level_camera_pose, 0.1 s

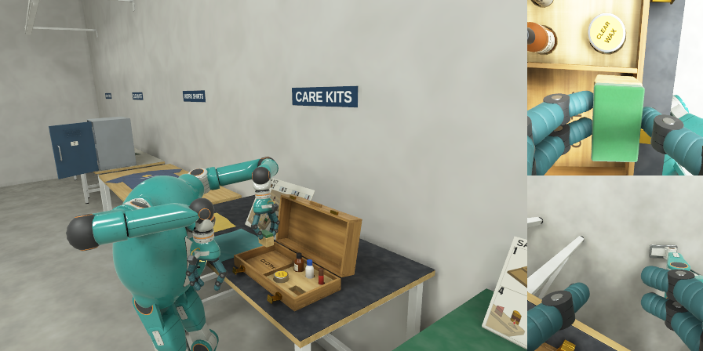R -191 572 972, 0 100 0, -96 0 30, 39, tips 0 -29 145, 12 28 147, -12 28 147. L -15 577 1342, 4 99 -15, -83 -5 -56, 31, tips 0 25 145, 12 -23 147, -12 -23 146. Base. Camera 775, -1 24 97, 100 4 0
R452643493500600500404500530039t500500500i500500500m500500500 L496644586504599485417495444031t500500500i500500500m500500500 B500500500

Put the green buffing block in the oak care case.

R452643493500600500404500530040 L502648576504599485418494443016t500488496i500510497m500507498
